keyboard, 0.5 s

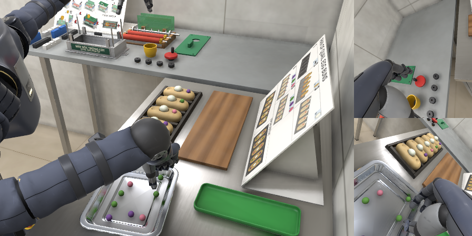R -55 541 552, 0 100 0, 9 0 100, 11, tips 15 28 125, 15 65 126, 6 44 74, -10 41 66, -22 39 60. L -161 350 1228, 0 100 0, -96 0 -30, 96, tips 15 12 123, 21 -106 124, 4 -106 125, -13 -107 122, -28 -104 102. Camera 605, 0 56 83, 100 1 0

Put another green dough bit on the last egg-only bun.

R> f2 s1
